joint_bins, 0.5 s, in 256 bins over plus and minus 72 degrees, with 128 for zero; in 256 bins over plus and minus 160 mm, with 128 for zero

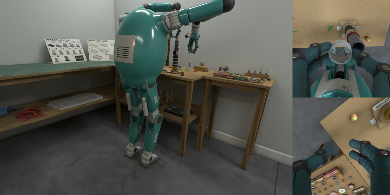R joints 105 88 -94 135 101 -75 8, 319 -255 990, -1 0 -100, 53 85 0, 28, tips 0 -23 145, 12 22 147, -12 22 147. L joints 120 36 -79 94 -66 89 -12, 383 -32 1112, 1 1 -100, -10 -99 -1, 34, tips 0 26 146, 12 -25 146, -12 -25 146. Torso joints 482. Base. Camera -1064 -870 1074, 75 58 -32, 63 -78 3

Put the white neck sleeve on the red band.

110 121 116 126 103 144 143 56 128 128 128 128 128 128 128 128 128 129 118 128 121 127 127 130 38 128 128 128 128 128 128 128 128 128 129 128 128 128
